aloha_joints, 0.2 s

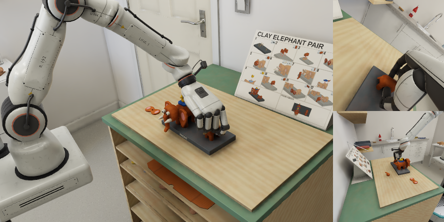R joints 3 28 107 -70 61 102, 615 -174 53, 1 -5 -100, 10 -99 5, 14, tips 24 42 154, 25 90 157, 9 64 89, -14 61 80, -31 59 73. Torso joints 486. Base. Camera 64 -934 730, 38 76 -52, 86 -50 -11
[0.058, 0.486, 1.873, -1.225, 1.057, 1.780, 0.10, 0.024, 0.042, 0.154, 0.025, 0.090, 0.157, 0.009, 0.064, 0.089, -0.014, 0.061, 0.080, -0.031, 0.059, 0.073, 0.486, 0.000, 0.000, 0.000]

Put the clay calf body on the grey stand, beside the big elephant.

[0.058, 0.481, 1.869, -1.220, 1.063, 1.768, 0.10, 0.024, 0.041, 0.154, 0.025, 0.090, 0.157, 0.009, 0.064, 0.088, -0.015, 0.061, 0.080, -0.030, 0.059, 0.073, 0.486, 0.000, 0.000, 0.000]
